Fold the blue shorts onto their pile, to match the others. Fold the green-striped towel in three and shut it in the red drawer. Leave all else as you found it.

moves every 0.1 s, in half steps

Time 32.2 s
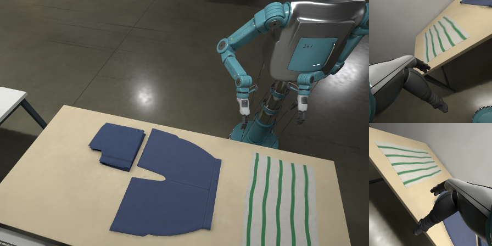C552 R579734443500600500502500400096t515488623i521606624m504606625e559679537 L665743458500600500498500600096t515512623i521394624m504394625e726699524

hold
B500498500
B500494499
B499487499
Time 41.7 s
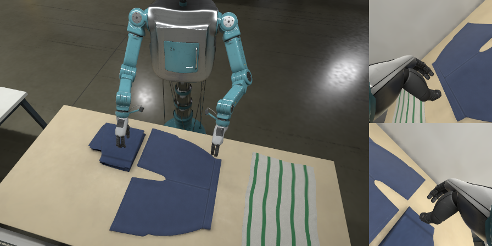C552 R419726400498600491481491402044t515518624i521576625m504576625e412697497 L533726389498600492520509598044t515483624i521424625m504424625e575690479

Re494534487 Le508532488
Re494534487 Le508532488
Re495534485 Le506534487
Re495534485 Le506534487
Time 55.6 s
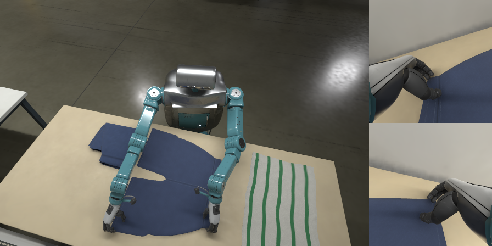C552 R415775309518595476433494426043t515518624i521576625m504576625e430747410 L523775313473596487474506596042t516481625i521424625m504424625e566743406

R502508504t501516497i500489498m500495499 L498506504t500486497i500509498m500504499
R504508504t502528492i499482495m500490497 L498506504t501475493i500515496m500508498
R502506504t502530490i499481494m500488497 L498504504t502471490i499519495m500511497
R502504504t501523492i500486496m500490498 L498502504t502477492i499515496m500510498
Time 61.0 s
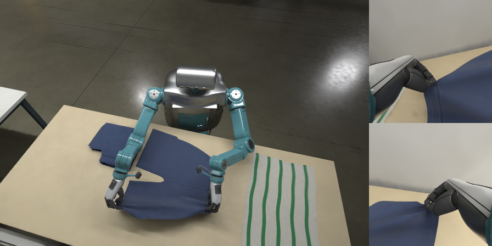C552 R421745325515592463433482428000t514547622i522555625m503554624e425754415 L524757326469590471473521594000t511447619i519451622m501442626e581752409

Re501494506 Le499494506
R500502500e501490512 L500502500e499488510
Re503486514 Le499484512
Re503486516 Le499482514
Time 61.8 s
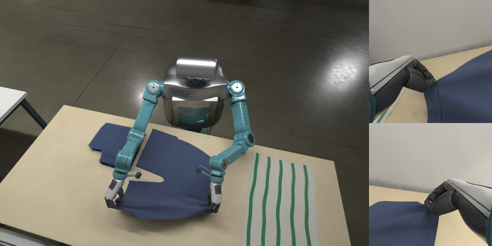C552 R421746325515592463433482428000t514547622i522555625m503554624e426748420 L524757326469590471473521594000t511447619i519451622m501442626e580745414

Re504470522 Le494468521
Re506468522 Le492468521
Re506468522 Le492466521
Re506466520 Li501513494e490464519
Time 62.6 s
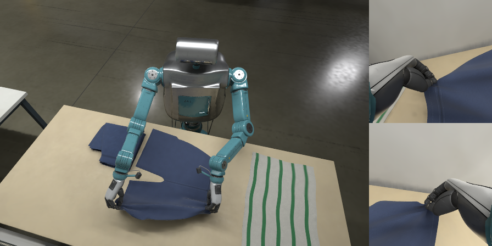C552 R421746325515592463433482428000t514547622i522555625m503554624e428733428 L524758326469590471473521594000t513447619i521452623m503442626e576730422

Re505468514 Le487466513
Re505472512 L502500502e489472511
R500500500e505476510 L500498500e489476509
Re503480508 L500496500e491478507
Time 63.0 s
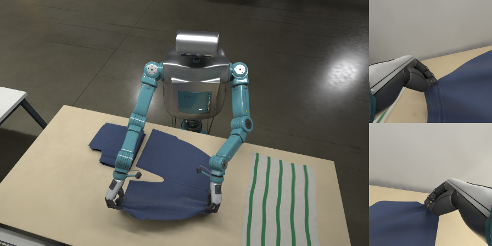C552 R421746325515592463433482428000t514547622i522555625m503554624e429727430 L524758326469590471473521594000t513447619i521452623m503442626e573723425

Le494484505
hold
R500498500
hold
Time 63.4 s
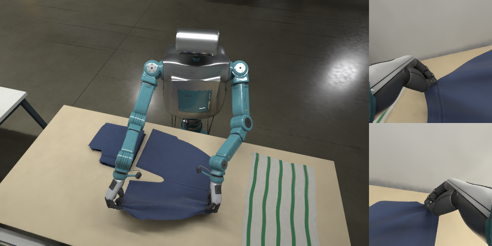C552 R421746325515592463433482428000t514547622i522555625m503554624e430725431 L524758327469590471473521594000t513447619i521452623m503442626e573721425

hold
hold
hold
hold
R505470530492500501500 L503488512496500500500
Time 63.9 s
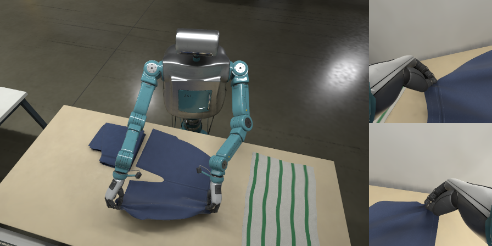C552 R421745325515592463433482428000t514547622i522555625m503554624e429725431 L524757327469590471473521594000t513447619i521452623m503442626e573721425

R511444557486500501500 L504478526492500501500
R516440571486500503500 L507474534488500501500
R516448567488500503500 L507476535488500503500
R516458567488500503500 L509480535488500503500
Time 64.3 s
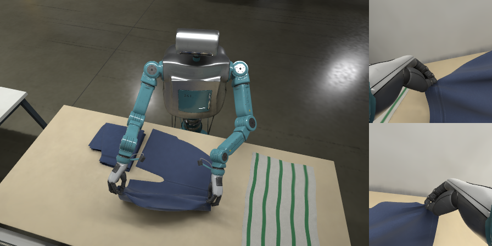C552 R424733339513588453433473431000t514547622i522555625m503554624e425734440 L525752333468587463473528592000t513447619i521452623m503442626e580727429

R518462569488500503500 L509482537488502503500
R519464575490500503500 L508482539488502503500
R519468577490500503500 L510484541490500503500
R519474577490500503500 L510488541490500503500
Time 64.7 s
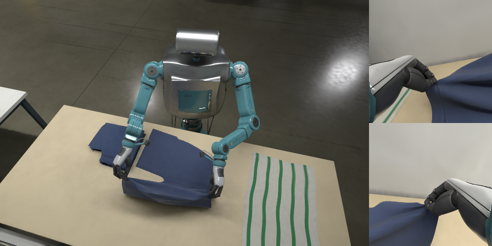C552 R427726352511584447434466433000t514547622i522555625m503554624e423741449 L527749341466584457473535590000t513447619i521452623m503442626e588732434

R521478578488500501500e488526549 L510490541488500503500e531518529
R522482582488500501500 L508492543488500503500e531518531
R520486585490500503500 L508494543488500503500e529520532
R520492583490500503500 L510498543488500503500e525522534
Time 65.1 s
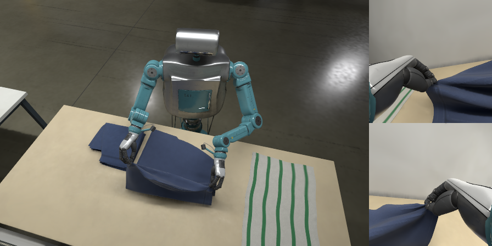C552 R432722371509579439435459437000t514546622i522555625m503554624e421747460 L529747350464578449471543586000t513447619i521452623m503442626e594737441

R522496582488500503500 L510498543488500503500
R522500584488500503500 L510500543488500503500
R518504569492500503500 L508502541490500503500
R509504535496500500500 L504502526494500501500
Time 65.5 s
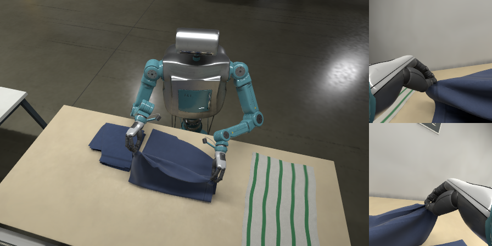C552 R436722386508574433435453440000t514546622i522555625m503554624e421753473 L531746359462573443470548582000t513447619i521452623m503442626e599741449

hold
hold
R500500500
hold
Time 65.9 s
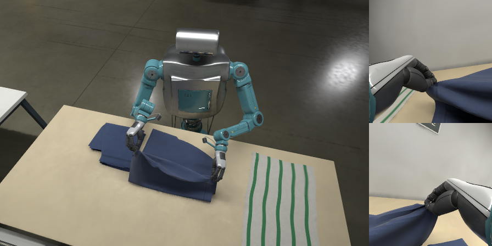C552 R436722386508574433435453440000t514546622i522555625m503554624e421753474 L531747359462573443471549582000t513447619i521452623m503441626e599742450

hold
hold
hold
hold
hold
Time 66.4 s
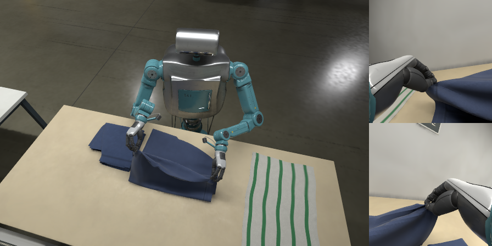C552 R436722386508574433435453440000t514546622i522555625m503554624e421753474 L531747359462573443471549582000t513447619i521452623m503441626e599742450

hold
hold
hold
hold
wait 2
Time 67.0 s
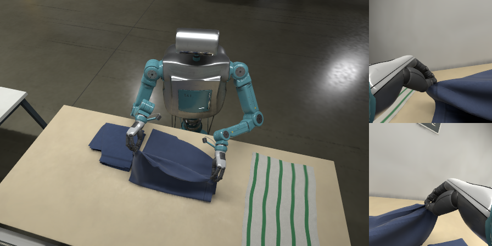C552 R436722386508574433435453440000t514546622i522555625m503554624e421753474 L531747359462573443471549582000t513447619i521452623m503441626e599742450

hold
hold
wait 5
R500500502 L502502500
hold
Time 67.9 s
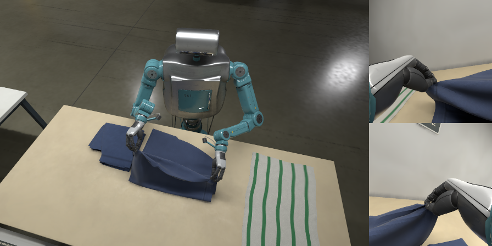C552 R436722386508574433435453440000t514546622i522555625m503554624e421753474 L531747359462573443471549582000t513447619i521452623m503441626e599742450

Re497492512 Le502490504
R500500500e498484520 L500500500e501484508
Re500482526 Le497482510
Re503482528 Le495482512
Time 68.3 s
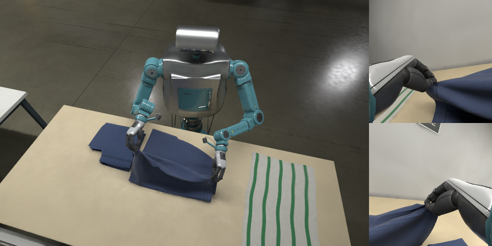C552 R436722386508574433435453440000t514546622i522555625m503554624e421750477 L531747359463573443471549582000t513447619i521452623m503441626e599739451

R500502500e503478530 L500502500e495478512
Re503472532 Le495474514
Re503470534 Le493472515
Re503466534 Le491470517
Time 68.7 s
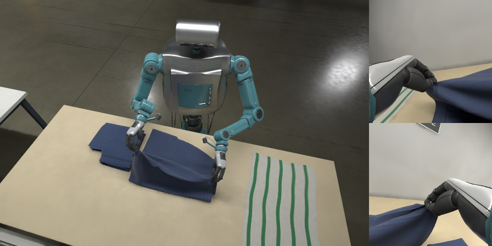C552 R436722386508574433435453440000t514546622i522555625m503554624e421745484 L531747359462573443471549582000t513447619i521452623m503441626e598734454

Re505464534 Le489468517
Re505462534 Le487466517
Re507462534 Le487466517
Re507462530 Le487466515
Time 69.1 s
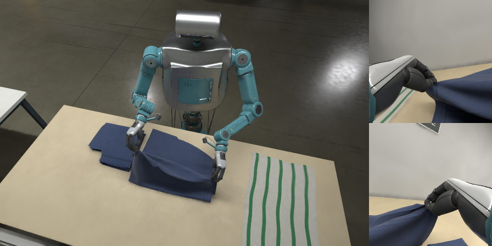C552 R436722386508574433435453440000t514546622i522555625m503554624e423737491 L531747359462573443471549582000t513447619i521452623m503441626e595727457

Re507462528 Le485466513
Re506462526 Le485466513
Re508462523 Le483466514
Re508462523 Le483466512
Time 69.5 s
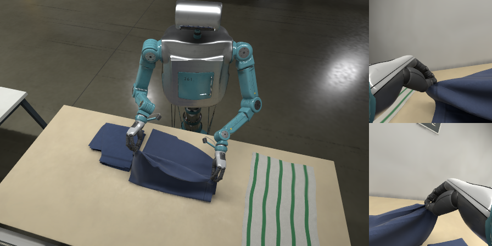C552 R436722386508574433435453440000t514546622i522555625m503554624e424729496 L531747359462573443471549582000t513447619i521452623m503441626e592720460

Re508460521 Le483466512
Re508460519 Le481466510
Re510460517 Le479466510
R500498502e509466515 L500498500e481470508
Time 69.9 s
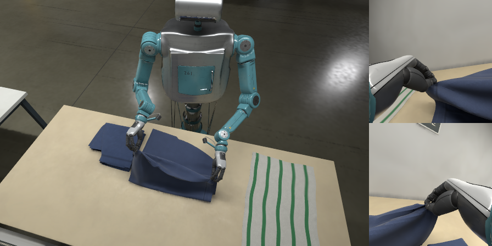C552 R436722386508574433435453440000t514546622i522555625m503554624e426721500 L531747359462573443471549582000t513447619i521452623m503441626e588712462

Re507474511 Le484476505
Re505480508 Le488482505
Re505484506 Le490484503
L500498500
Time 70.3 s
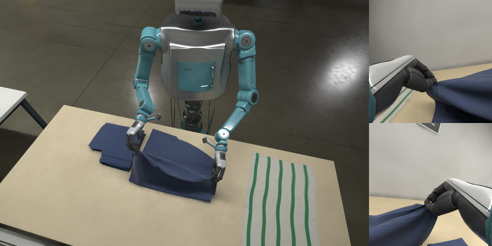C552 R436722386508574433435453440000t514546622i522555625m503554624e427716502 L531747359462573443471549582000t513447619i521452623m503442626e585708463

R500498500
hold
hold
hold
hold
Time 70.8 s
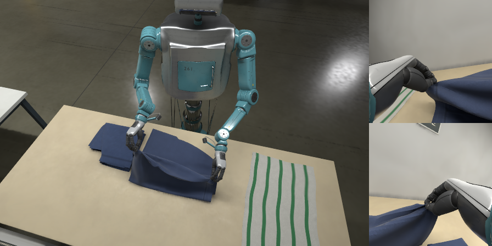C552 R436722386508574433435453440000t514546622i522555625m503554624e427716502 L531747359462573443471549582000t513447619i521452623m503442626e585708463

R501500506 L500500504
R509506537494500503500 L503502516496500496500
R518512571490500505500 L507506532493500491500
R524516586488500503500e533490601 L508506541491502489500
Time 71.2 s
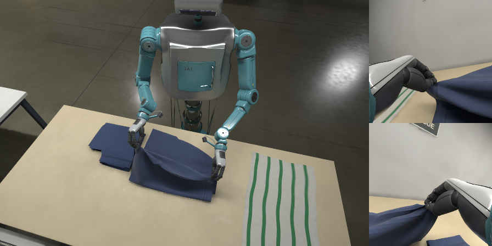C552 R438723393507572431436450442000t514546622i522555625m503554624e430716510 L532747362465573441472552581000t513447619i521452623m503442626e586709466

R522520582488500503500e535482599 L508508541491502489500
R519528575488500503500e524478590 L507512537491500487500
R518532571488500503500e507476578 L507516535493500487500
R518534569486500503500e504474568 L505516536493502489500
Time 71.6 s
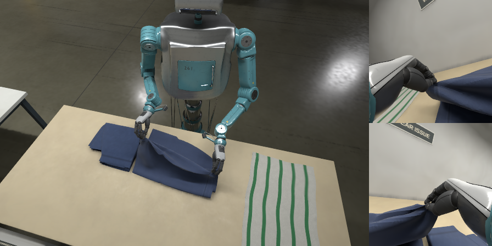C552 R442728410505566425437444446000t514546622i522555625m503554624e435712529 L534750370471572437478559578000t513447619i521452623m503442626e588711473

R516536567486500503500e503474560 L505518534491502489500
R516542563488500503500e494476547 L505520532491500489500
R513544559488500503500e483478532 L505522530491500489500
R513546555488500503500e480484518 L505524528491500489500
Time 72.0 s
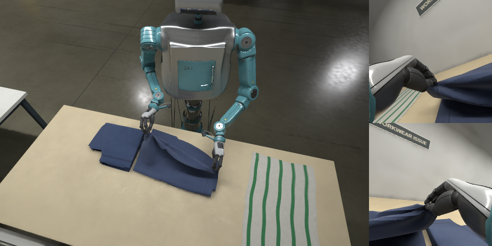C552 R445737423504559420439438451000t514546622i522555625m503554624e434706539 L535754377476570433483565574000t513447619i521452623m503442626e589713478

R513550551488500501500e483490508 L502524526493502487500
R512552545488500501500 L502526522493502487500
R512554539488500503500 L504526518491500489500
R509556533492500503500 L501526516491500489500
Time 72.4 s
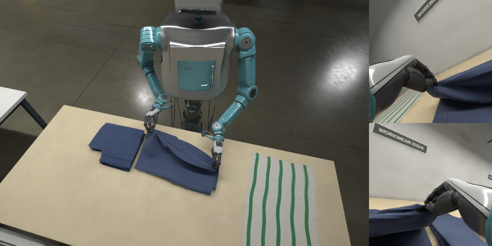C552 R448747433503552415440433457000t514546622i522555625m503554624e431705540 L536759382482568429490571570000t513447619i521452623m503442626e588713480

R509556529496498500500 L501526514493500489500
R506558524498498500500 L501528512
R504556518 L501526508
R503536510 L500516504
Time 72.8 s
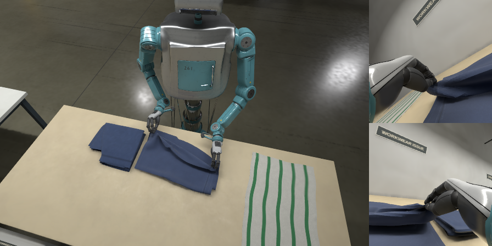C552 R449759438503550413441431458000t514546622i522555625m503554624e432708535 L536765384485566427494573568000t513447619i521452623m503442626e586714480

hold
hold
hold
hold
hold
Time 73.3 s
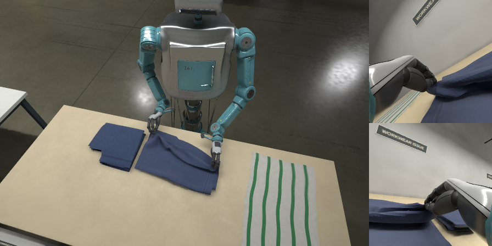C552 R449761438503550414440431458000t514546622i522555625m503554624e432708535 L536765385485566427494573568000t513447619i521452623m503442626e585714480

R500504504505500506500 L502502504
R501508506507502511500 L505504510
R503510510509502515500 L509504515
R505512512512500519500 L512504517
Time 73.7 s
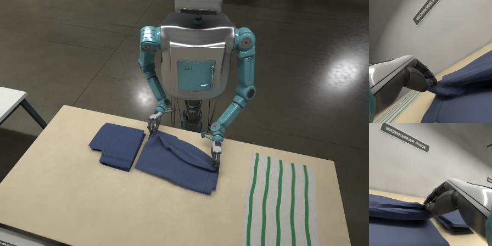C552 R449762439500553415444430456000t514546622i522555625m503554624e433708536 L537766386485566427494573568000t513447619i521452623m503442626e587714481

R505514512514500521500 L512504519
R503516512516500523500 L512506521
R503514512516500521500e517496514 L512506519
R503514512514500519500 L512504519
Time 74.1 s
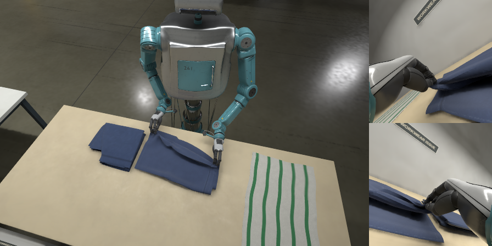C552 R450766442491561421455427448000t514546622i522555625m503554624e436708538 L539767390485566427494573568000t513447619i521452623m503442626e589714484

R503512510512500517500 L510502517
R501510508509500515500e500500500 L509502513
L505502506
hold
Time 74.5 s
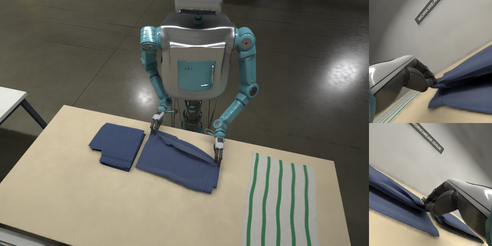C552 R450768444483566426463427443000t514546622i522555625m503554624e437708539 L541768393485566427494573568000t513447619i521452623m503442626e591714486

hold
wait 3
R500504504 L500502504
R503506508 L503506508
R503504510 L503506510
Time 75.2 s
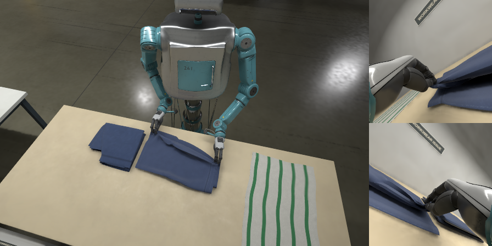C552 R450769444484566426463427443000t514546622i522555625m503554624e437708539 L541768394485566427494573568000t513447619i521452623m503442626e591714486

R503502508 L503504510t505485492
R500500504t504513493i498487494m501496498 L503500506t504494497i499505497m501508496
R500498502t502494500i499502498m501506500 Lt503513503i500491501m501498498
Rt501481502i500512500m501513501 Lt502526506i501482503m501491499
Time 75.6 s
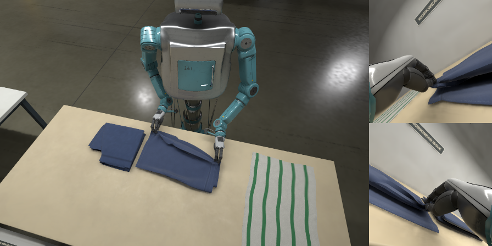C552 R450769446484566426463427443000t514545622i521556625m504556624e437707539 L542768395485566427494573568000t513448618i521450623m503441626e592714487

R500498502t501479503i500513500m501514501 L500498502t502529506i501482503m501490499
R501496508t500483502i500512501m500510501 L503498508t503526505i500487502m501492500
R500496518t500493501i500504501m500503501 L506496518t501509501m500497500
R501494528t500499500 L508494525t500501500
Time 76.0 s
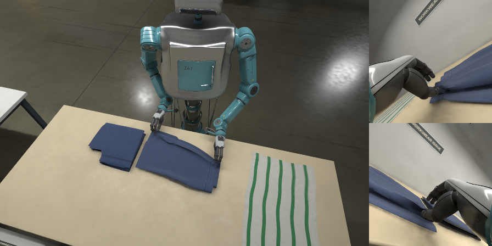C552 R450768447483566426463427443029t515525624i521569625m504569625e437707540 L542768396485566427494573568029t515476625i522432625m504431625e593714488

R501488534i500499500m500499500 L509490531m500501500
R501480538 L511482535
R502476542 L514474539
R504468542 L514466541
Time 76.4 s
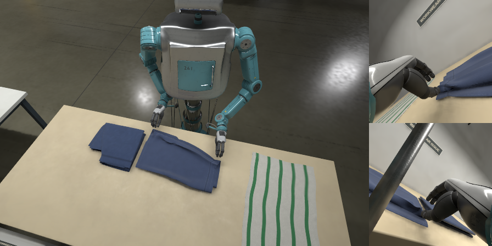C552 R451765455484566426463427443028t515525624i521569626m504568625e435702546 L545764404485567427494573568028t515475624i521432625m504432625e599713494

R504464540 L514464539
R500476526 L508476523
hold
hold
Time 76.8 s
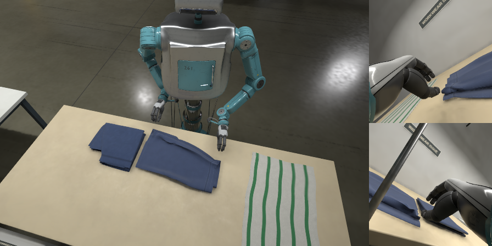C552 R451760461484566426463427443028t515525624i521569626m504568625e433698551 L547759409485566427494573568028t515475624i521432625m504432625e604711499

R500500498
R502498496502500500500t500497500i500503500m500503500 L496498500500502498500t500503500i500497500m500497500
R508496481510500499500t500496500i500504500m500504500 L481492492508506495500t500504500i500496500m500496500
R515494465518500496500i500503500 L466486481517510492500
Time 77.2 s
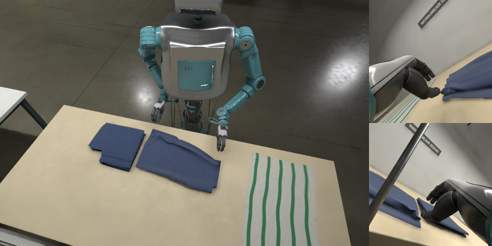C552 R452760459484568428463428441033t515523624i521571626m504571625e434698551 L545759409485568428496572569033t515477624i522429625m504429625e603711499

R516492458522498496500 L464488479521512490500e500498478
R512494459524498496500 L468492483521512490500
R511496463524498496500e512508495 L472496484521514490500
R511496465522498496500e499512486 L474496482521514490500
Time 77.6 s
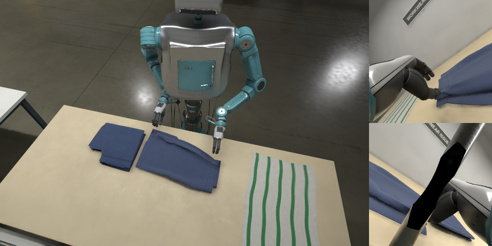C552 R454759451486579441462440429036t515521624i521572626m504572626e438699551 L538757405485579441507560579036t515479624i522428625m504428625e603711494

R509498465522496496500e496514480 L476498482521514490500
R509498463522498496500e504518480 L476498482521512492500
R509498465524498496500e502520476 L476500484521512490500
R509500467524498496500e499522472 L478500484521514490500
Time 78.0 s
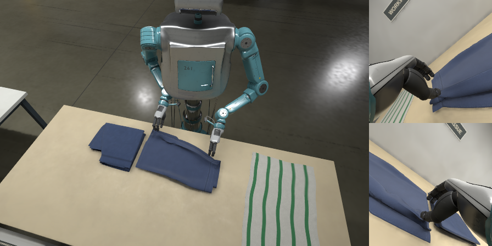C552 R457759444490588454461454420036t515521624i521572626m504572626e438703546 L533758402486588455519547586036t515479624i522428625m504428625e604709484

R505502469524498496500 L481502486521514490500
R505504471524498494500 L483504486521512490500
R506504475522498494500 L485504487521512490500
R504506480522498496500 L489506489523514490500
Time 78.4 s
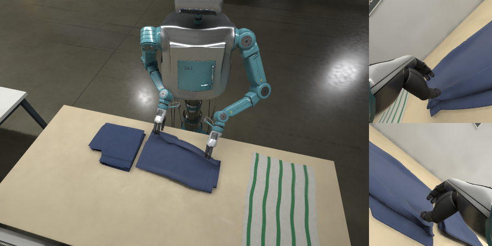C552 R458760439494595469461469413036t515521624i521572626m504572626e437707539 L529759400489595470530532590036t515479624i522428625m504428625e604705473

R503508484524498496500 L491508491523514492500
R501510486524498496500 L493508493521512492500
R501510488524498496500 L493508493521512490500
R501510492524496496500 L495508494521512490500
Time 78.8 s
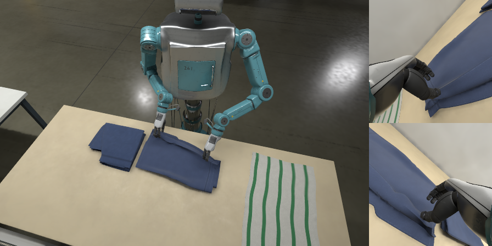C552 R459762436497599486462485409036t515521624i521572626m504572626e436711531 L528760399494599486541515590036t515479624i522428625m504428625e603700463

R499508494524496496500 L497508494521512490500
R500508496522498496500 L498508496521512492500
R500504496 L498504498514508495500
hold
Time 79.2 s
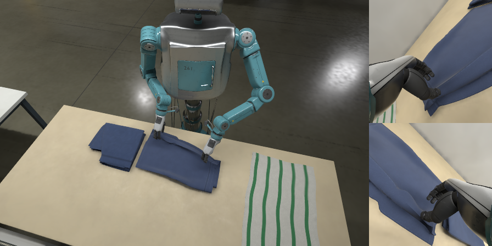C552 R459763436500600499463499407036t515521624i521572626m504572626e436713525 L527762398499600500548500588036t515479624i522428625m504428625e601696456

R500500502502500500500
R500500502
hold
hold
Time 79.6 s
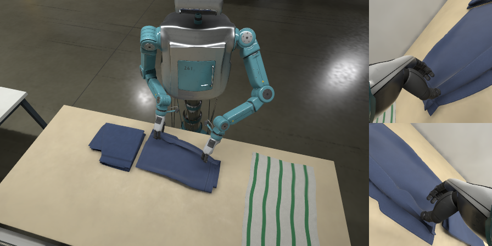C552 R459763436500600500463500407036t515521624i521572626m504572626e436713525 L527762398499600500548500588036t515479624i522428625m504428625e600696456

hold
R498508500 L500508498
R498516498 L500516498
R496522496 L500522496
